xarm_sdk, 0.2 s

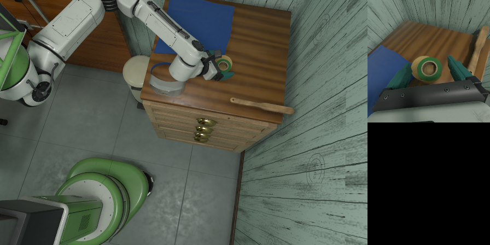R 625 -567 123, 50 -65 -58, -79 -61 -1, 94. Camera 119 -500 987, 27 5 -96, 19 -98 0
arm.set_servo_cartesian([624.7, -567.3, 122.6, -179.4, -54.7, -53.1])
arm.set_gripper_position(846)

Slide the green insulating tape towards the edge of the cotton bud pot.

arm.set_servo_cartesian([619.6, -561.3, 133.2, -179.4, -54.8, -53.1])
